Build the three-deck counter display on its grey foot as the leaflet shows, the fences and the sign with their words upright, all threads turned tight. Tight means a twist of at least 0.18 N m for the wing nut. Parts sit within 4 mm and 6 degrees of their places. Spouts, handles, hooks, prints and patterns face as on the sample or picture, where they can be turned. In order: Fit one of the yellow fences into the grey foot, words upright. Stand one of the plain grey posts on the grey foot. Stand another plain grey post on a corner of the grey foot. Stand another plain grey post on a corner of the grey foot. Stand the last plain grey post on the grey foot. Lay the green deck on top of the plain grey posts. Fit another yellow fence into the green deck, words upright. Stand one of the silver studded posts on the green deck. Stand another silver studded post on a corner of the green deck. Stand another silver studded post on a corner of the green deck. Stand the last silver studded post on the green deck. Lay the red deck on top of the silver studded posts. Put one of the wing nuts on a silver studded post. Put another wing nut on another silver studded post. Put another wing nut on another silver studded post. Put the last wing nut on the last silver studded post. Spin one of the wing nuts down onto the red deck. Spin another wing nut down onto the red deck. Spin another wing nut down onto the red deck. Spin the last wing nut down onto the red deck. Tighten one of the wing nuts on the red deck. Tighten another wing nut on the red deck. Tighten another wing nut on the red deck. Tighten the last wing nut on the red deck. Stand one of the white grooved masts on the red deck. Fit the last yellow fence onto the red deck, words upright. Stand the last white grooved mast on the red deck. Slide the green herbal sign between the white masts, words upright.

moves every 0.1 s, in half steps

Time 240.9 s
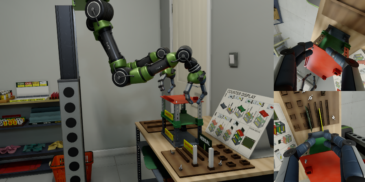C508 R568553529490599495401489493020t500482646i512518647m488518647e481521566 L541548612475587458582543539032t500525645i512476647m488476646e471516666

R441572373500528503500 L360544582481466531500
R438574375500530500500 L360542582483466529500
R436576377502532499500 L359542580485464530500
R435578381502532499500 L359542580487464531500
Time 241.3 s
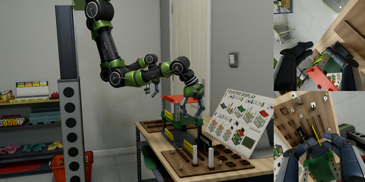C508 R557566507489599498401489510020t500481645i512518647m488518647e477522561 L518555625471578444564559549032t500525645i512476647m488476646e450525680

R435580381500532497500 L358540579488464530500
R433584385502532496500 L358538579491464530500
R435590388501532494500 L358536579494462531500
R438594398501532494500 L357536577497460531500
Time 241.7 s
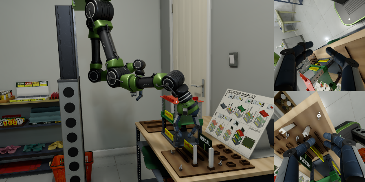C508 R546581488490600502405490529020t500481645i512518647m488518647e475521555 L495561638472569434540571557032t500525645i512476647m488476646e425527690

R449598418499526493500 L357536574499458531500
R462594440498520494500 L354534571499456531500
R479582468 L354532571504454530500
R492560486 L352532568508452532500
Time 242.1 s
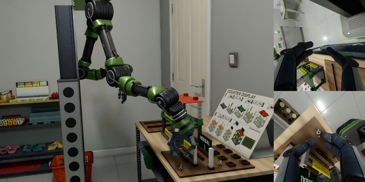C508 R541597478493600503408493539020t500481645i512518647m488518647e476519549 L471567650478565427511576565032t500525645i512476647m488476646e399521694

R496534498 L352530565514452533500
L351528561516452533500
L359526555519452531500
L371522545521456526500
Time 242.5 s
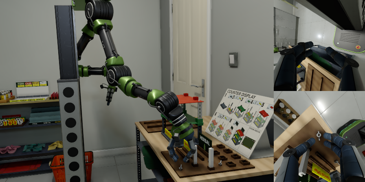C508 R540600478494600502408493539020t500481645i512518647m488518647e476518548 L447572660487569429478568570032t500525645i512476647m488476646e375508688

L398516533519466521500
L426512523515476516500
L460506514
hold
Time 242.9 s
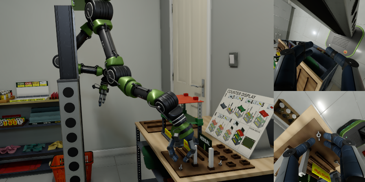C508 R540600478494600502408493539020t500481645i512518647m488518647e476518548 L435574664491574433462560571032t500525645i512476647m488476646e365498681

hold
L500500503500500500500
R500498503
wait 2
L498502504
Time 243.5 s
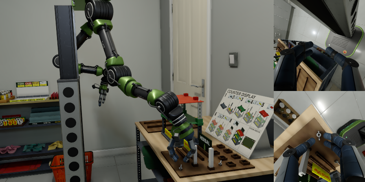C508 R540600478494600502408493539020t500481645i512518647m488518647e476519548 L435574664491574433462560571032t500525645i512476647m488476646e364498681

R501498502
L499502506
hold
R500500503
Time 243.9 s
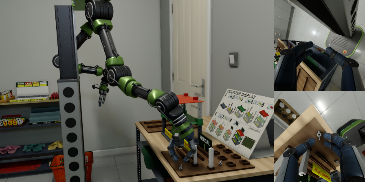C508 R541600478494600502408493539020t500481645i512518647m488518647e476518548 L435574665491574433462560571032t500525645i512476647m488476646e365498679

hold
hold
R500508503
R500516503503502500500
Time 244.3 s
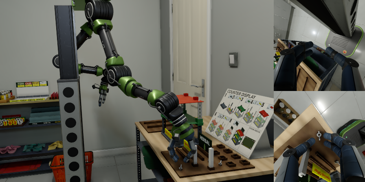C508 R541601478494600502408493539020t500481645i512518647m488518647e476518548 L435574665491574433462560571032t500525645i512476647m488476646e365498679

R500526503
R500530503
R500534503500500500500
R500532500
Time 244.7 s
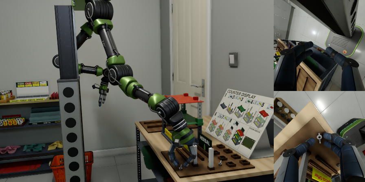C508 R541606478493600504409492540020t500481645i512518647m488518647e478517546 L435574665491574433462560571032t500525645i512476647m488476646e365498679

R500522500
hold
hold
Rt500504500i500496500m500495500
Ri500495500
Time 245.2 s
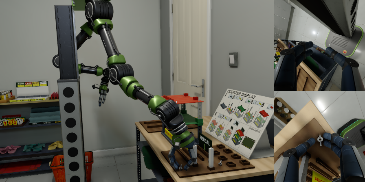C508 R541608478493600503408493540019t500482645i512518646m488517647e479516545 L435574665491574433462560571032t500525645i512476647m488476646e365498679

Rt500505500m500494500
Rt500505500i500495500m500494500
Rt500505500i500495500m500494500
Rt500505500i500495500m500494500
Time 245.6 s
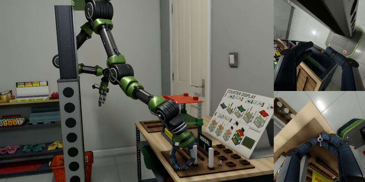C508 R541608478493600503408493540007t500487645i512512647m488511647e479516545 L435574665491574433462560571032t500525645i512476647m488476646e365498679

Rt500500501i500495500m500494500
Rt500505497i500496498m500495497
Rt500516491i500488494m500488493
Rt500526484i500482490m500482489
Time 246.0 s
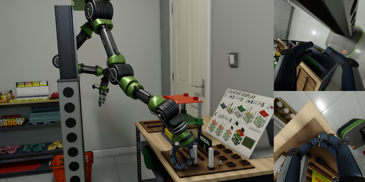C508 R541608478494600503408493540000t500491644i512508646m488506646e479516545 L435574665491574433462560571032t500525645i512476647m488476646e365498679

Ri500482491m500482491
Rm500483492
hold
Rt500521487m500483491
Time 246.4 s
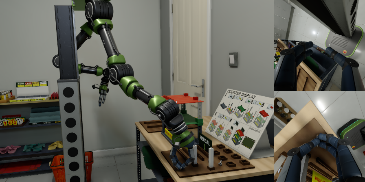C508 R541608478494600503408493540000t500493643i512506644m488504645e479516545 L435574665491574433462560571032t500525645i512476647m488476646e365498679

hold
hold
R498482501
R500462503499500498500
R503436507498498491500t500519489i500486493m500485492
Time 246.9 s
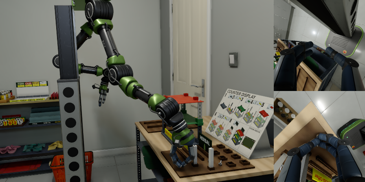C508 R541605478494600503408493540000t500493643i512506644m488504645e478517546 L435574665491574433462559571032t500525645i512476647m488476646e365498679

R508418517496498483500t500514493i500490496m500489495
R520398535492492465500
R531388555488486453500t500517491i500488494m500487494
R542384577487478449500t500519489i500487493m500486493
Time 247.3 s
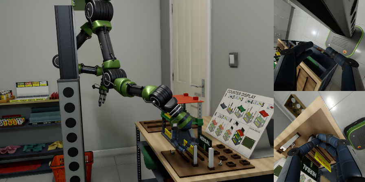C508 R545588484514599498407513535000t500493643i512505645m488504645e470522556 L435574665491574433462559571032t500525645i512476647m488476646e365498679

R549386589490470452500t500522487i500485492m500484491
R555392597490464459500
R559398602492458468500
R560404606494454474500
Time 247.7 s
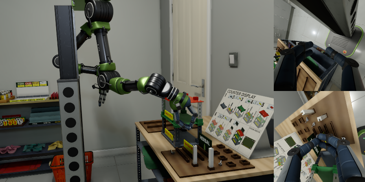C508 R555570500536593498408536514000t500493643i512505644m488504645e462526567 L435574665491574433462560571032t500525645i512476647m488476646e365498679

R559406609496452480500
R556408611499448486500
R555408613500446490500
R555410613501444492500
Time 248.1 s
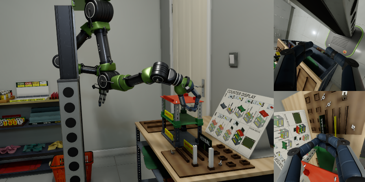C508 R565555518543590508411543486000t500493643i512505644m488504645e462526569 L435574665491574433462560571032t500525645i512476647m488476646e365498679

R554412615501442494500
R554414618501442494500
R553418619500440497500
R549438615502442499500
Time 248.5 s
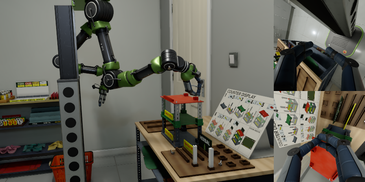C508 R574541538540589521422545457000t500493643i512505644m488504645e469525567 L435574665491574433462560571032t500525645i512476647m488476646e365498679

R542464603502448499500
R528498573502464499500
R514522540t500520489i500487493m500486493
R504526515t500514493i500491496m500490495
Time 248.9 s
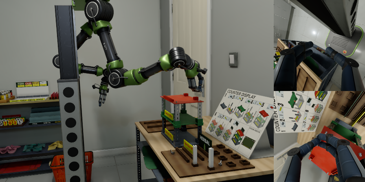C508 R579540550535589529432546443000t500493643i512505644m488504645e476523565 L435574665491574433462560571032t500525645i512476647m488476646e365498679

R500516503
hold
R497500500
hold
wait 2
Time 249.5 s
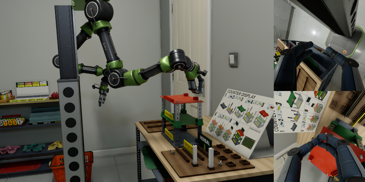C508 R579542550535589530432546443000t500493643i512505645m488504645e475523565 L435574665491574433462560571032t500525645i512476647m488476646e365498679

hold
R498504501
R497508500
R497512500
R497512500
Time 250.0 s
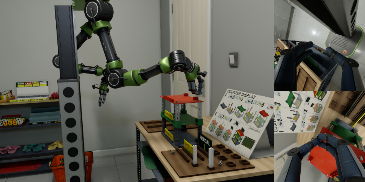C508 R579543550535589530432546443000t500493643i512505645m488504645e475523566 L435574665491574433462560571032t500525645i512476647m488476646e365498679

R496514501497500500500
R496514501
R496514501
R497512500
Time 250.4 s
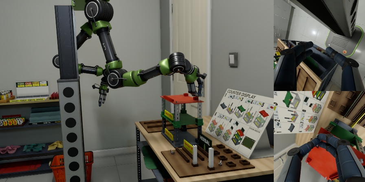C508 R578546550535589529432545442000t500493643i512505645m488504645e474524566 L435574665491574433462560571032t500525645i512476647m488476646e365498679

R497512500
R497512500
R498512501
R498512501
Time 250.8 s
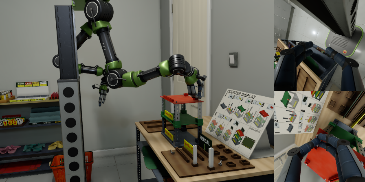C508 R578548550535589529432545442000t500493643i512505645m488504645e474524566 L435574665491574433462560571032t500525645i512476647m488476646e365498679

R498512501
R498512501
R498510501
R498508501
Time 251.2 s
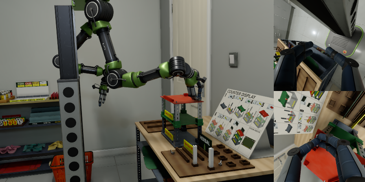C508 R578550550535589529432545442000t500492643i512505645m488504645e473524567 L435574665491574433462560571032t500525645i512476647m488476646e365498679

R498506501
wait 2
Rt500515492i500490495m500489495
Rt500509495i500495497m500495497
Rt500498500i500504501m500505501
Rt500492502i500510502m500511502
